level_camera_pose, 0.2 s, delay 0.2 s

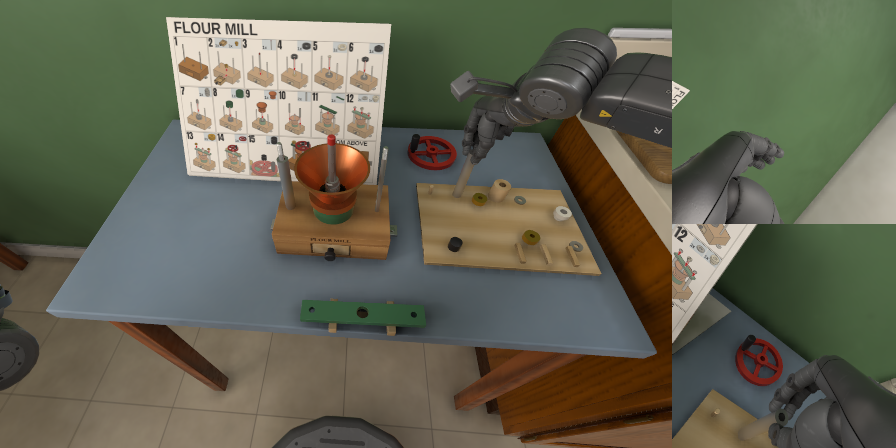R 247 373 455, 0 100 0, 7 0 100, 8, tips 14 34 124, 25 56 126, 6 58 125, -10 40 58, -21 40 53. L -424 169 203, 0 -100 0, 20 0 -98, 96, tips 15 11 123, 21 -104 125, 4 -105 125, -12 -105 122, -28 -103 103. Base. Head 4 45. Camera 1292, -1 79 62, 100 1 0
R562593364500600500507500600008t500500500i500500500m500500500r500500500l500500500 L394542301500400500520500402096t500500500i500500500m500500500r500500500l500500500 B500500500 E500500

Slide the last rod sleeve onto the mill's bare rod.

R562585364500600500507500600000t503512496i498493497m500494497r499502498l500501499 Lm500499500l500500501
